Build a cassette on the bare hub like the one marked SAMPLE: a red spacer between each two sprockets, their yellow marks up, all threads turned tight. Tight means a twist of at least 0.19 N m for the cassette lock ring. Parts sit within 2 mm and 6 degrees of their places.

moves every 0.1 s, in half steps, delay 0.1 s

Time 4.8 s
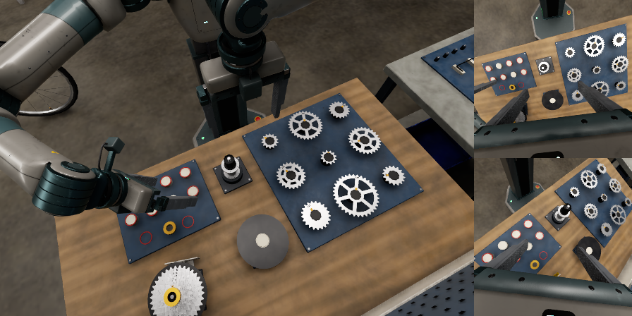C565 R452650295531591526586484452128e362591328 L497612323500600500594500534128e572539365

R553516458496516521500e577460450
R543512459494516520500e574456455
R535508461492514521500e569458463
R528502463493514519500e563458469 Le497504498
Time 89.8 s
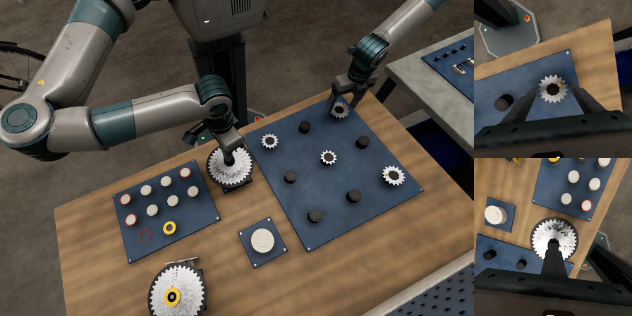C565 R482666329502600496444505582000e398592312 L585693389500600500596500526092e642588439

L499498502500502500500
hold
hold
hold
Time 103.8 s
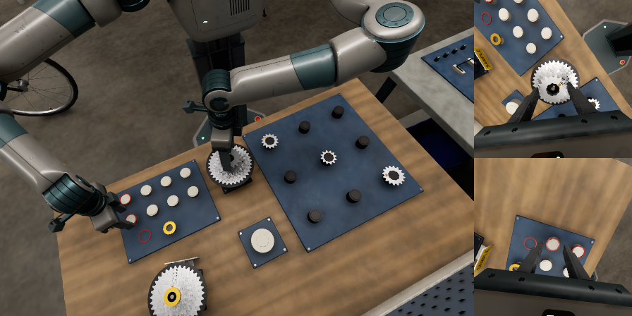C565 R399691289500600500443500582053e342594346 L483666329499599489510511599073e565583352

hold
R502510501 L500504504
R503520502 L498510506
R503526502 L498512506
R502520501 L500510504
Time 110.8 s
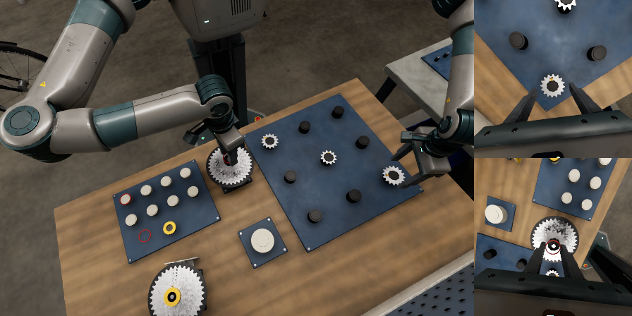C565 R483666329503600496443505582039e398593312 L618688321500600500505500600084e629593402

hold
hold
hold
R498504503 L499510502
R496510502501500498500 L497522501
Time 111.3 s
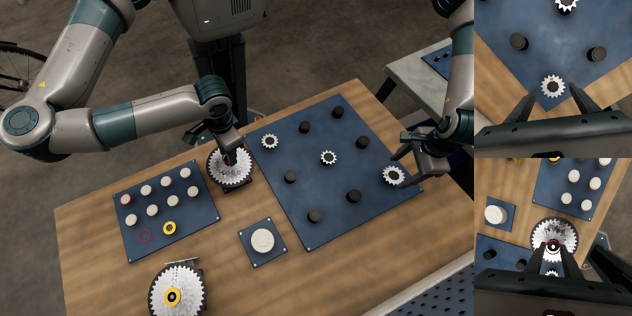C565 R483666329503600496443505582039e398594312 L617687321500600500505500600084e629593402

R496512502 L497528501
R497512501 L497522501
R499508502 L499516502
R500504500502500501500 L499510502
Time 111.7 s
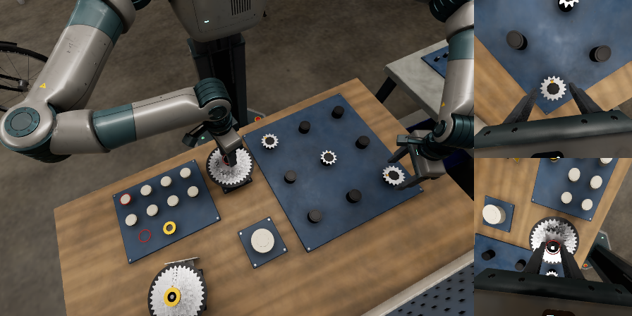C565 R482668329504600497443505582039e397595312 L617692321500600500505500600084e628595401

R500502500505500503500 L499504502
R499502502507500504500 L499502502
R498502503505500503500
hold
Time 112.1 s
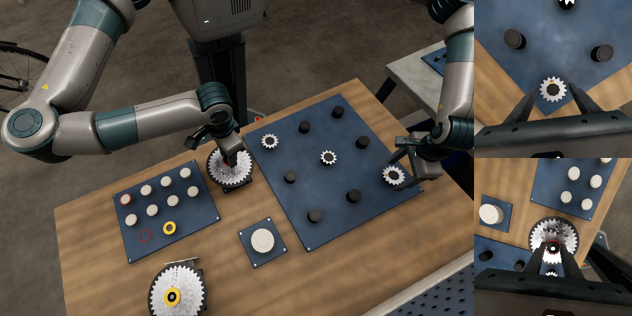C565 R483669329502600500443501582039e398596312 L617693321500600500505500600084e628596401

hold
hold
R499506502e506498499
R499512502
R497514501
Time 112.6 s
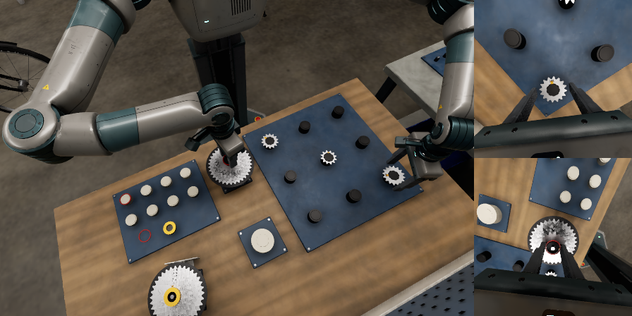C565 R483670329501600500443501582039e398595312 L617694321500600500505500600084e628596401

hold
R496504502
hold
hold
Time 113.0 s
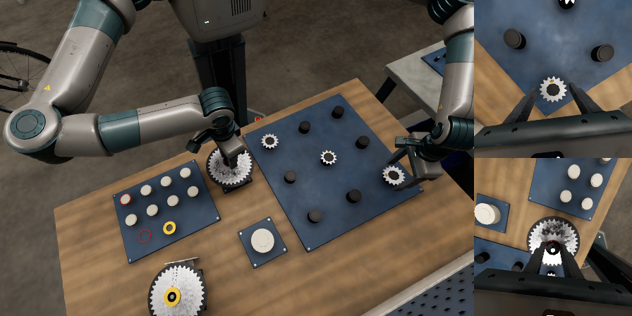C565 R482672329502600500443501582039e398596312 L617694321500600500505500600084e628596401

R499498502502500501511 L497496501500500500460
L496496502500500500460
L496496502500500500460
L499498502500500500490
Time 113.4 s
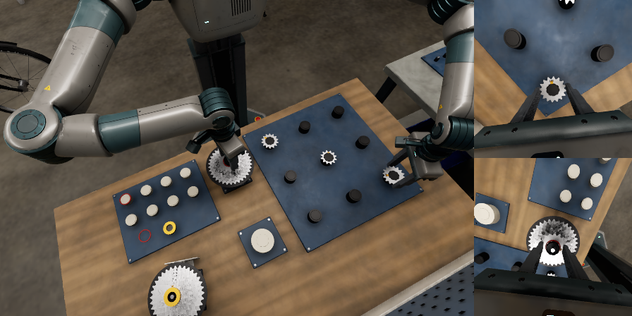C565 R483672329501600501443500583050e398596312 L617693321500600500505500600065e628596401

L499496502500500500490
R499486502 L499490502500500500490
R496470502498500499503 L497482501
R485446502 L499470502
R466436505 L493460503
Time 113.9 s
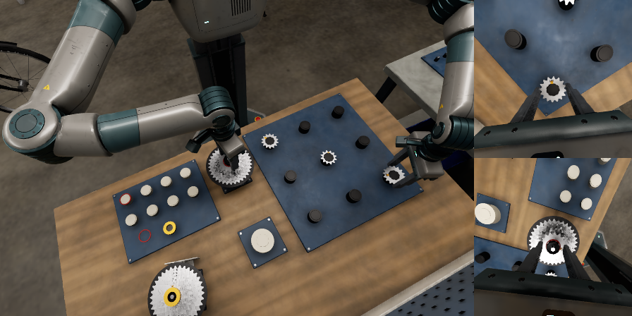C565 R483670329501600501443500582053e398595312 L617692321500600500505500600065e628596401

R429450504 L472450503500506500500
R394478506 L445448505500512500500
R368502506501500503500e369494549 L409454506497518501500
R364518505e370496559 L381462507497524501500
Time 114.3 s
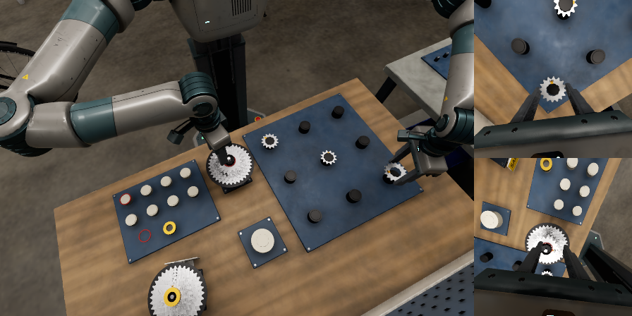C565 R472661329502600500444501583053e387590315 L613685321500600500508500600065e629592402

R375542506 L366468509497528501500
R392570505 L366470509499530502500
R420598503 L365472511499530502500e471484456
R444612502499500502500 L366470509499532502500
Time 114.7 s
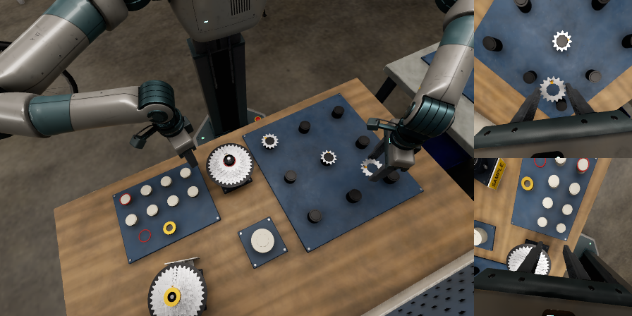C565 R450668330501600500443500582053e365592326 L591679322500600498524502597065e627589398

R466604502 L366470509498532503500
R476586501 L366470509498532503500
R485554502 L366470509498530503500
R492528502 L365470511496530502500
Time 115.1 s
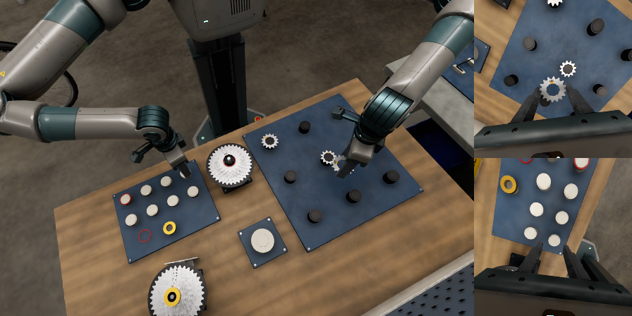C565 R442687330500600501443500582053e359600332 L567674324499600496543504590065e621586390

R496510502 L365470511499532502500e441484433
Re502498497 L365470511498532503500
L366470509498532503500
L366470509498530503500
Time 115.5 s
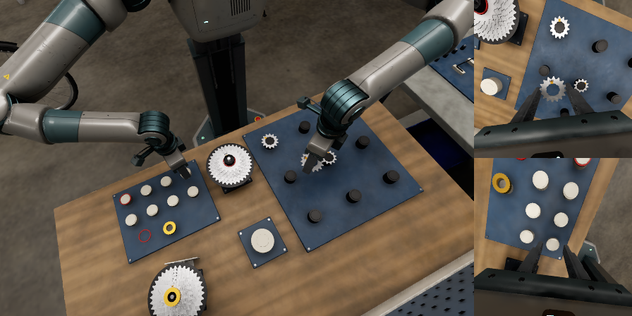C565 R440691330500600500443500582053e358602333 L540668325497600495561506579065e608583376

R502498504 L366472509498530503500
L365474511498530503500
L364482512498532503500
L364488512498532503500
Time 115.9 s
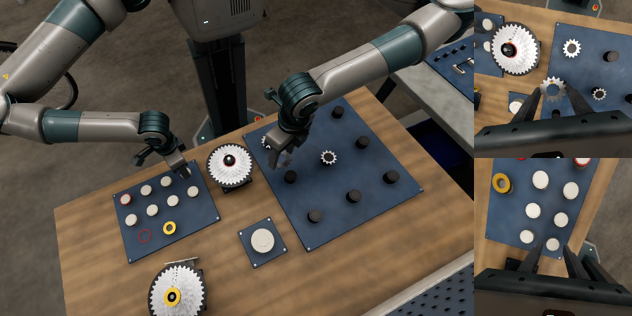C565 R440691330500600500443500582053e358601333 L515664326495600495575507566065e592582364

L365494511498532503500
L368500510498530503500
L389508510498526503500e411510462
L416514508498522503500
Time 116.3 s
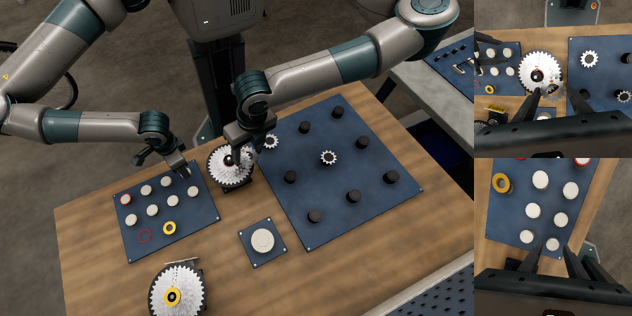C565 R440691330500600500443500582053e358602333 L491663328492600496586509550065e574583355

L451516506498516503500
L478514505
L495508504499504502500
hold
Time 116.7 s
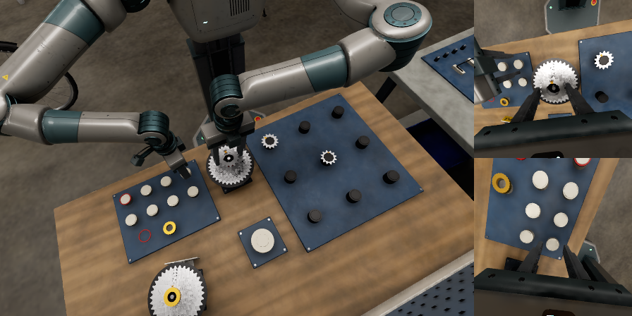C565 R440691330500600500443500582053e358602332 L482666328491599496590510542065e569585354

hold
hold
hold
L503498502
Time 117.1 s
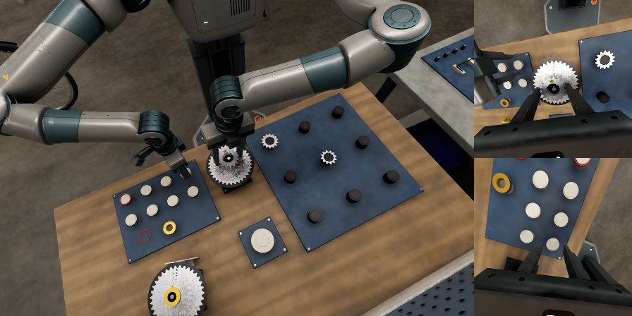C565 R440691330500600500443500582053e358602333 L482666328490599496590511541065e569585354

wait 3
L501498503
hold
R503498502 L502498504
hold
hold
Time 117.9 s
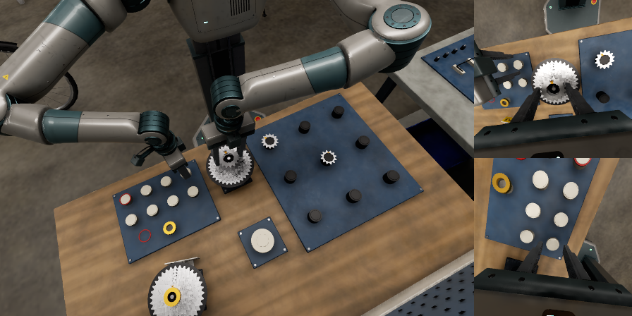C565 R440691330500600500443500582053e358602333 L482666328490599496590511541065e569585354

hold
hold
L504506505
L505512508
L505514508
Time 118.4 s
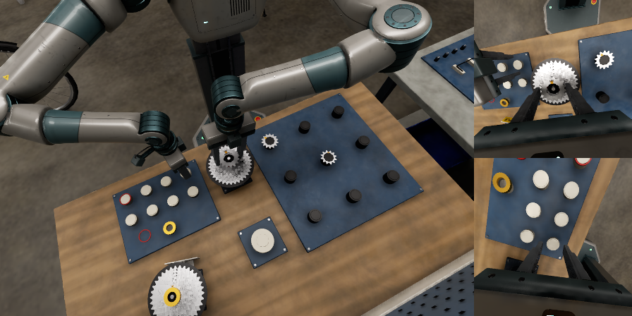C565 R441691330500600500443500582053e358602332 L483667329491599496590510541065e570586354

L501510506
L496506502
L493502500
R501498503 L495502497500502500500
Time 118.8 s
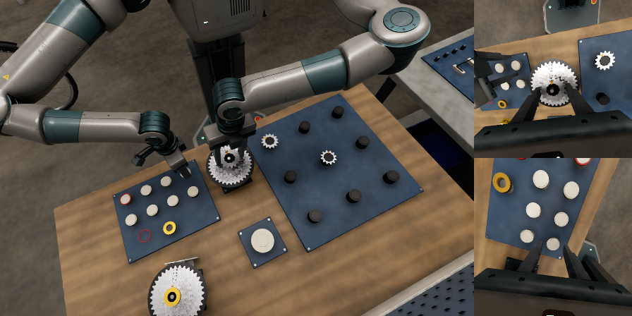C565 R441691330500600500443500582053e358602332 L483669329491599495590510542065e569587354

L497504493501504498500
L497504498503504495500
L498502503504500491500
L500500504503500488500
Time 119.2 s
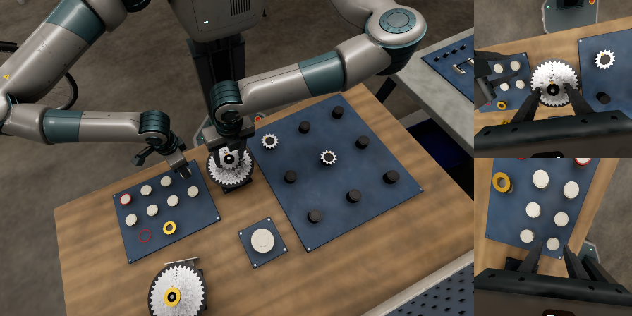C565 R441691330500600500443500582053e358602332 L483669328493600497591507541065e566586353

L502500504505498489500
L502500504505498492500
hold
hold
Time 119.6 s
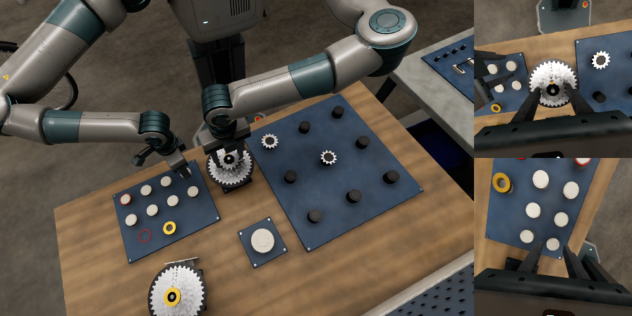C565 R440691330500600500443500582053e358602332 L483670329500600500591500542065e563586352

hold
hold
L501504503
L501510503
L501512503
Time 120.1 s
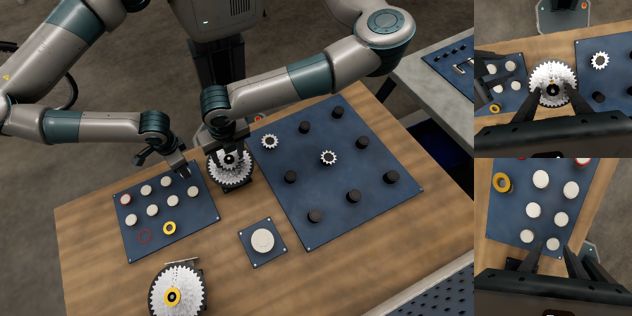C565 R441691330500600500443500582053e358602332 L483670329500600500591500542065e562586352

L501506503498500499511
L501502503
hold
hold
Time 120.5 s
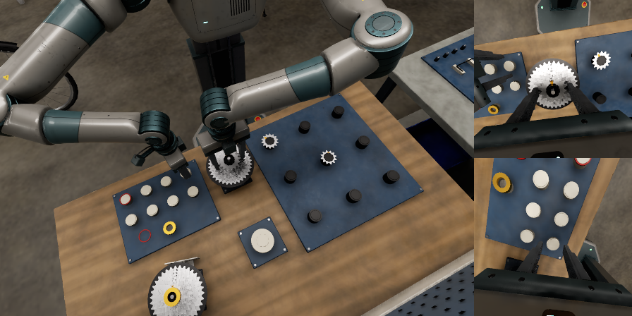C565 R441691330500600500443500582053e358602332 L483672329501600500591499542076e562587352

R501496503 L501496503
R502488504 L502484504
R502478504 L504468505
R506472506 L512446510
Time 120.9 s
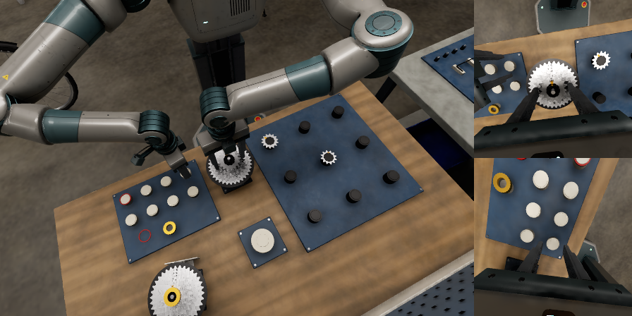C565 R441690330500600500443500582053e358601332 L483671329501600500591499542076e562586352

R507474507 L525436521500502500500
R507490507 L554450546502504501500
R507508504 L582476569502506501500
R505514503 L603498587502506501500
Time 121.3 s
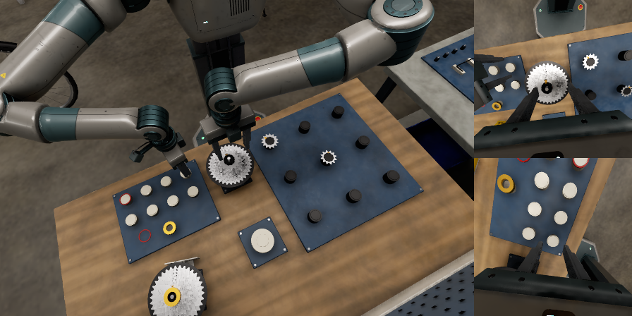C565 R441687331500600500443500582053e359600332 L488661333500600500591500541076e567580353

R503510502 L608510591500506500500
L601530586500506500500e602508549
L591554580501506498500e585530545
L572584565503506499500e563550538
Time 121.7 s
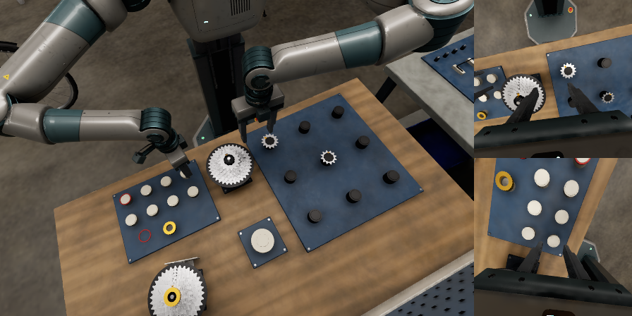C565 R442689331500600500443500582053e359601332 L509666350500600499593501537076e591581363

L554604549503506499500e549572531
R502498501 L537600531500506500500
L525584523500506500500
L515552514
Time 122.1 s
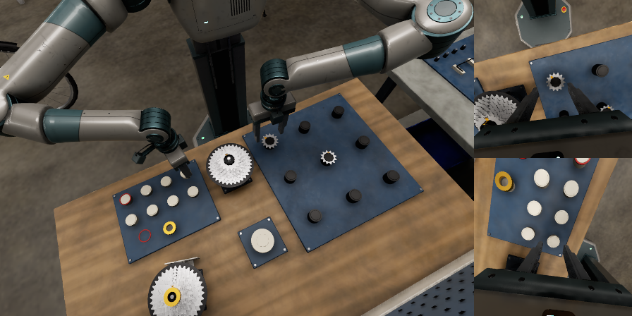C565 R442689331500600500443500582053e359602332 L516682356500600500594500533076e597591367

L508530510
hold
L502504504
hold
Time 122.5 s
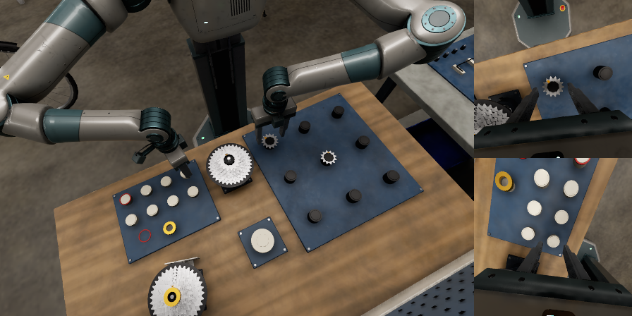C565 R442689331500600500443500582053e359602332 L517687357500600500595500532076e598596369

R501498503
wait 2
R501522503 L501510503
R499546502 L501522503
R499554502e511520498 L501528503
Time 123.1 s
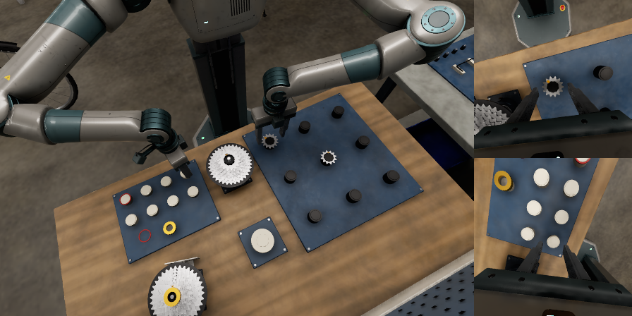C565 R442693331500600500443500582053e359604332 L518689358500600500595500532076e598597369

R502544501e511518498 L502522501
R502530501e508512498 L502514501
R502520504 L502510504
R501510503
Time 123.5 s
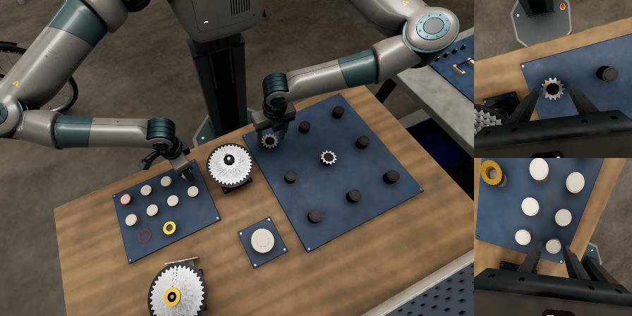C565 R442699331500600500443500582053e361606332 L518693357500600500595500532076e598599369

R501506503 L501502503
hold
L501500503
hold
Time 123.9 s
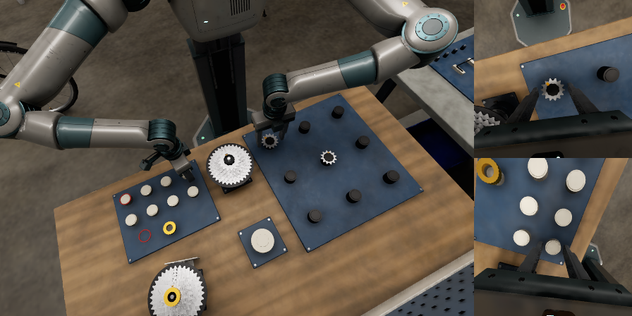C565 R442701331500600500443500582053e361607332 L518693357500600500595500532076e597600369

hold
R501498503500500500460 L501498503500500500460
R501498503500500500460 L501498503500500500460
R501498503500500500460 L502498501500500500460
R501498503500500500490 L502498501500500500490
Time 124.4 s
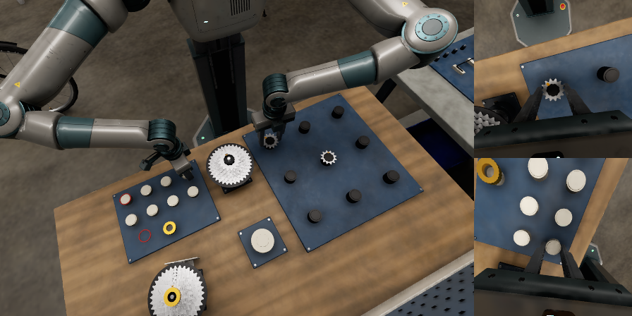C565 R442701331500600500443500582038e361607332 L518693357500600500595500532058e597600369

R501494503500500500490 L501496503500500500490
R501488503500500500490 L501488503500500500490
R501468503 L501476503
R501442503 L501464503
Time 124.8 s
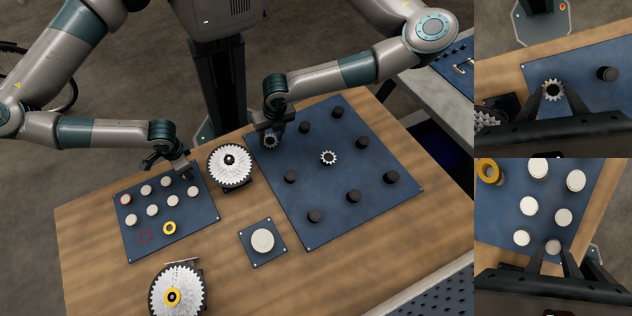C565 R442701331500600500443500582038e361607332 L518692357500600500595500532058e597600369

R506412502 L501460506
R515382502497500501500 L500460507
R500494507499500502500 L501502510
hold
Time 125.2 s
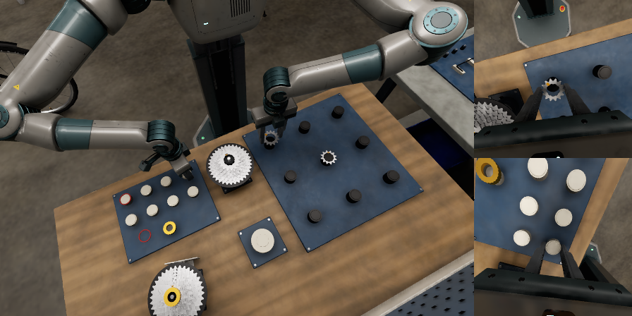C565 R442700331501600501443500582038e360607332 L518686357500600500595500532058e598595369

L501520506
hold
R499494509
R501498503500500500500
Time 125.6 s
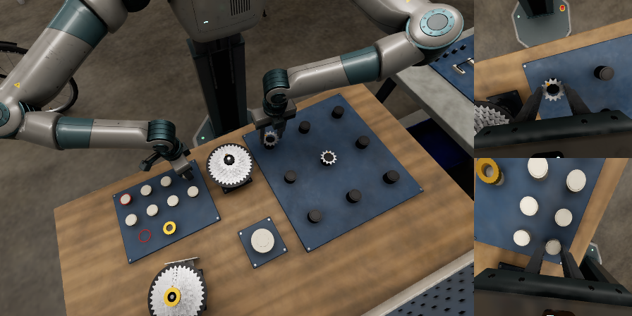C565 R442700331501600501443500582038e360607332 L518689357500600500595500532058e598597369

hold
hold
hold
R502498501
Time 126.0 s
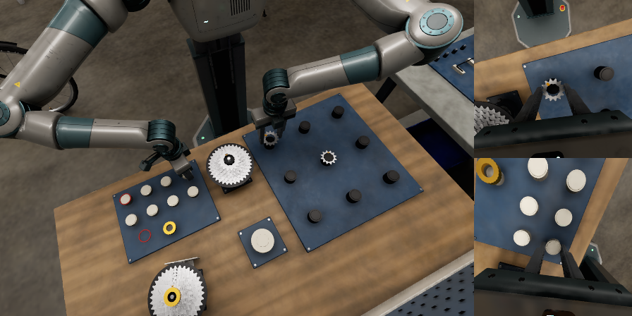C565 R442700331501600501443500582038e360607332 L518689357500600500595500532058e598597369

hold
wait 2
R502498501500500500516
hold
hold
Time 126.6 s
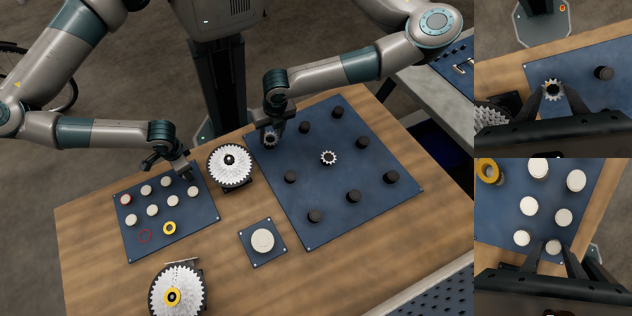C565 R442701331501600501443500582054e360607332 L518689357500600500595500532058e598597369

R501498503
hold
R500488507
R501472510
R500448507
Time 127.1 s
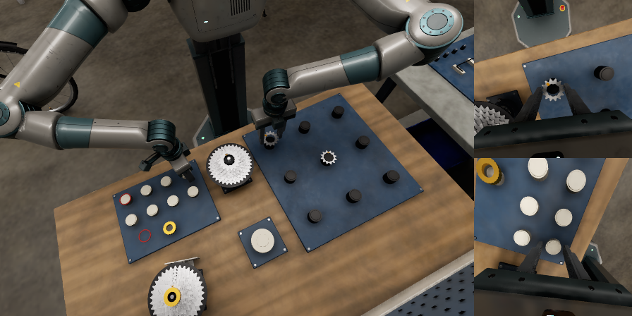C565 R442700331501600501443500582054e360607332 L518689357500600500595500532058e598597369

R499428502
R487432475
R467450443
R451474414e469464518
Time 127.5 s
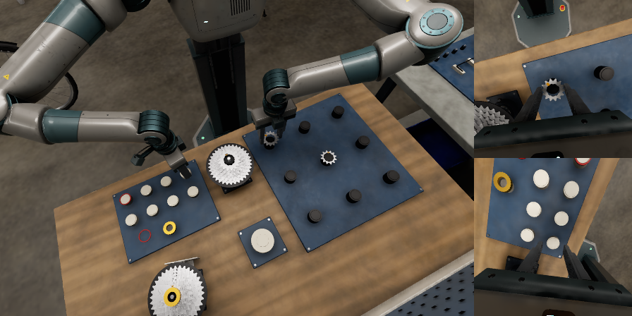C565 R439688327501600501443500582054e356601334 L518689358500600500595500532058e598597369

R442490398
R439498395497500501500
R439500395
R441500396
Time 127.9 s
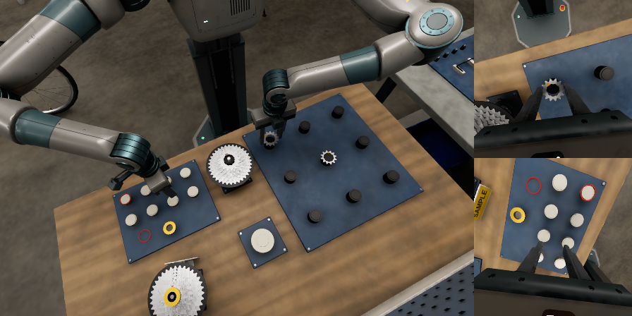C565 R429687308501600501443500582054e352597337 L517689357500600500595500532058e598597369

R440500393
R439500395
R441502396e513494487
R448500407
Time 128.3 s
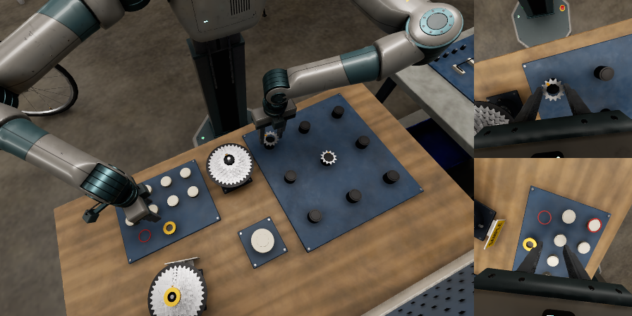C565 R418688289501600501443500582054e351596337 L518689357500600500595500532058e598597369

R457498423
R470498450
R484498473
R493498488
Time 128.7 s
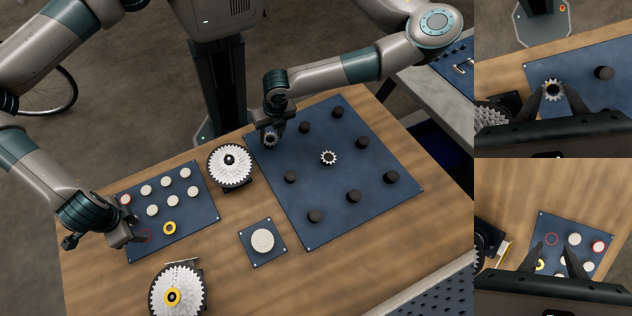C565 R412688278501600501443500582054e353595336 L518689357500600500595500532058e598597369

hold
hold
hold
hold
R502524501499500502500
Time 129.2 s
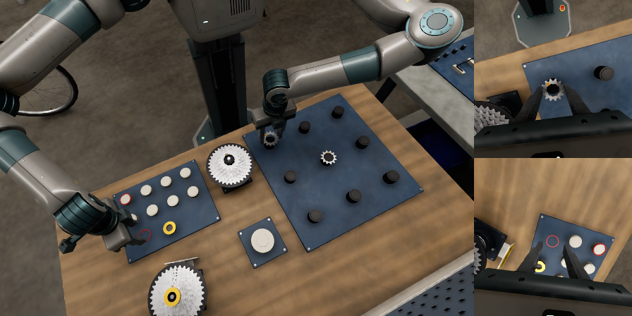C565 R411688277501600500443500582054e353595336 L518689357500600500595500532058e598597369

R501548498
R501558498
R501546498
R502530501
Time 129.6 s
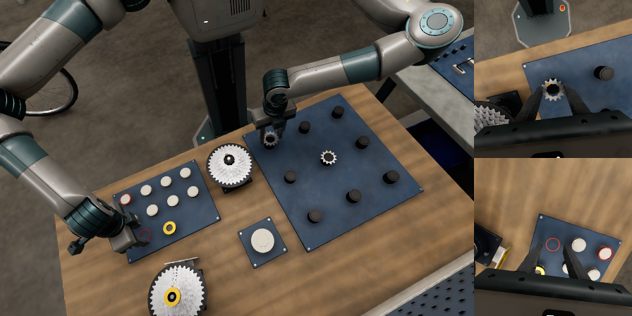C565 R411697276500600500443500582054e356599334 L518689357500600500595500532058e598597369

R501518503
R501510503
R501506503
hold
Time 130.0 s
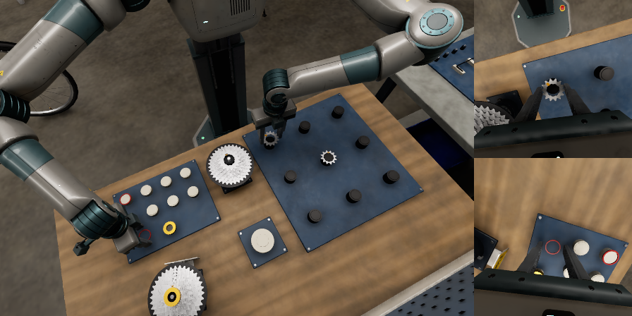C565 R411700276500600500443500582054e356600334 L518689357500600500595500532058e598597369

hold
hold
R502496501500500500460
R501496503500500500460
R502496501500500500460
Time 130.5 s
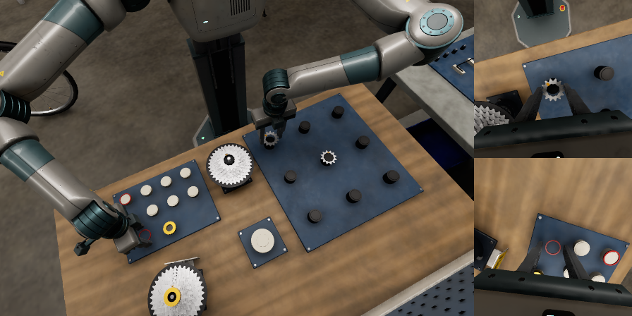C565 R411701276500600500443500582042e356601334 L518689357500600500595500532058e598597369

R501498503499500502490
R501496503499500502490
R501490503500500500490
R501480503
